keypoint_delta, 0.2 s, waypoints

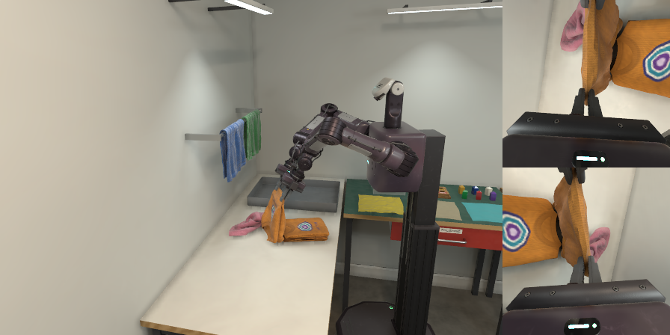R 115 690 1765, -49 85 -20, -86 -50 -5, 7. L 129 691 1625, -50 87 -3, 86 50 6, 6. Base. Camera 1713, -1 31 95, 100 4 0

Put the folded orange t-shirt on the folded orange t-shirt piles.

R527511501497497499505502499 L527510501496499499504503499 B500500500
